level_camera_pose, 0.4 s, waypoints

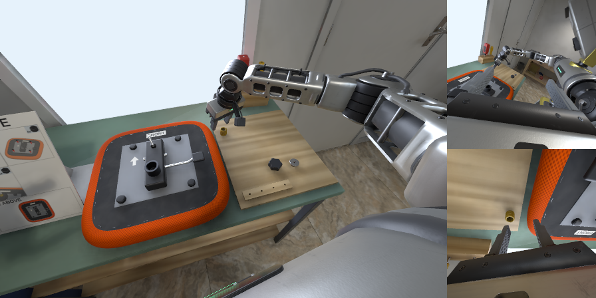R -12 409 461, -19 95 25, -80 0 -60, 48. L -346 102 43, 83 7 55, 55 -17 -82, 110. Base. Head -21 50. Camera 518, 0 77 64, 100 0 0
R497602365481595525420500440048 L414525261583507555555483418110 B500500500 E500500

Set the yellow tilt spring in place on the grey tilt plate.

R501611376482594529416500446048 L413525261 E501500
